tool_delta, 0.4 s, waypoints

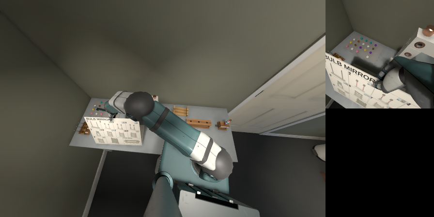R -392 773 319, -40 80 -44, 6 50 86, 0, tips 15 39 124, 21 51 126, 5 53 125. Base. Head 12 62. Camera 1027, 0 88 47, 100 0 0

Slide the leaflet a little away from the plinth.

R497486508501499498500t502514495i500488495m500496498 B500500500
